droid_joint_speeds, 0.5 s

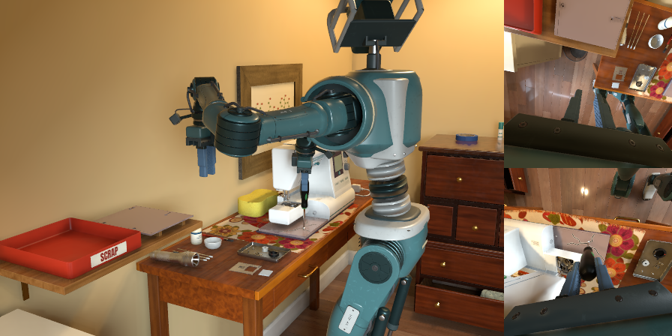R joints 88 40 -110 135 -111 91 78, 307 -175 954, 12 -24 -96, -32 91 -27, 25. L joints 79 76 -66 123 95 -103 46, 357 329 1098, 0 0 -100, -1 -100 0, 23. Torso joints 471. Base. Camera -393 1389 1382, 49 -85 -21, -87 -50 -2

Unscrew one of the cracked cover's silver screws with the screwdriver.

[0.22, -0.06, -0.23, 0.00, 0.07, -0.18, -2.02, 1.00, 0.00, 0.00, 0.00, 0.00, 0.00, 0.00, 0.00, 0.79, 0.000, 0.000, 0.000, 0.000]
